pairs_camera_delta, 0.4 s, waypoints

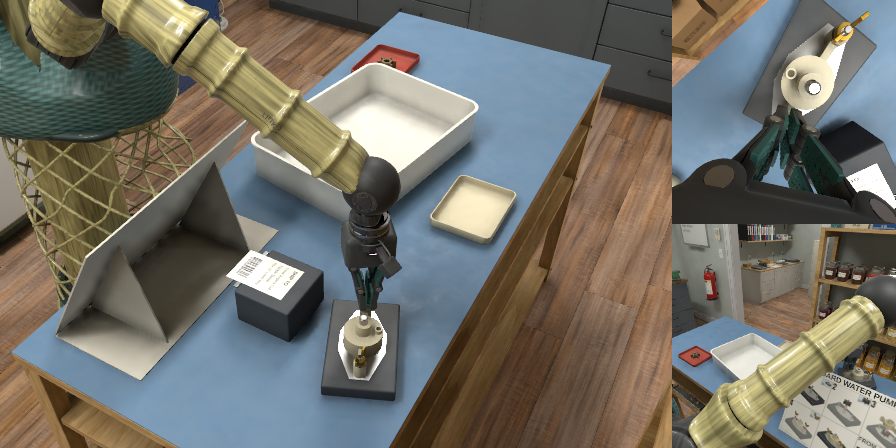R 50 116 1224, -1 75 67, -99 10 -12, 3. Base. Camera 989, 0 -75 -67

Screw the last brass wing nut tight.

position x=+0 y=+0 z=+0 rotation rx=+0.1 ry=+0.0 rz=+0.0 grip=+31 | base forward=+0 left=+0 turn_left=+0.0
